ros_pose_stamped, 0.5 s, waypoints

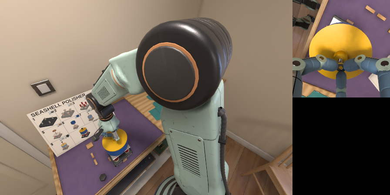R 383 80 1053, -1 0 -100, 100 0 -1, 12, tips 0 -15 132, 11 6 132, -13 7 133. Base. Camera 34 154 1571, 58 -50 -64, -65 -76 0
pose: {position: {x: 0.3835, y: 0.0798, z: 1.0531}, orientation: {x: -0.708, y: -0.706, z: 0.003, w: 0.003}}
gripper: {position: 0.0122}
thumb: {thumb_x: 0.0000, thumb_y: -0.0146, thumb_z: 0.1322}
index: {index_x: 0.0114, index_y: 0.0061, index_z: 0.1319}
middle: {middle_x: -0.0128, middle_y: 0.0074, middle_z: 0.1326}
base: {forward: 0.0000, left: 0.0000, turn_left: 0.000}

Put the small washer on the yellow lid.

pose: {position: {x: 0.3829, y: 0.0805, z: 1.0398}, orientation: {x: -0.708, y: -0.706, z: 0.003, w: 0.003}}
gripper: {position: 0.0000}
thumb: {thumb_x: 0.0000, thumb_y: -0.0115, thumb_z: 0.1303}
index: {index_x: 0.0074, index_y: 0.0071, index_z: 0.1309}
middle: {middle_x: -0.0077, middle_y: 0.0034, middle_z: 0.1285}
